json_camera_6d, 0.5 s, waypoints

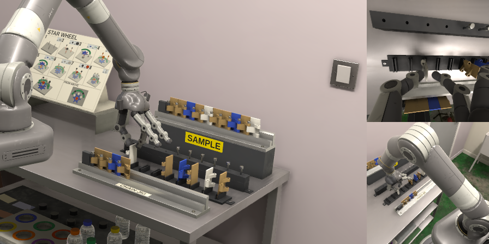R -167 67 2054, 5 98 20, 82 8 -56, 18, tips 0 -21 175, 30 122 159, 0 20 179, -30 124 157. Base. Camera 775, 8 -95 -29
{"arm": {"position": [-0.167, 0.067, 2.054], "rotation": [0.565, -0.193, 0.802, 0.824, 0.077, -0.562], "gripper": 0.018, "thumb": [0.000, -0.021, 0.175], "index": [0.030, 0.122, 0.159], "middle": [0.000, 0.020, 0.179], "ring": [-0.030, 0.124, 0.157]}, "base": [0.000, 0.000, 0.000]}

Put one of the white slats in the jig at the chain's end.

{"arm": {"position": [-0.169, 0.069, 2.052], "rotation": [0.562, -0.197, 0.804, 0.826, 0.078, -0.558], "gripper": 0.018, "thumb": [0.000, -0.021, 0.175], "index": [0.030, 0.125, 0.156], "middle": [0.000, 0.021, 0.179], "ring": [-0.030, 0.124, 0.157]}, "base": [0.000, 0.000, 0.000]}
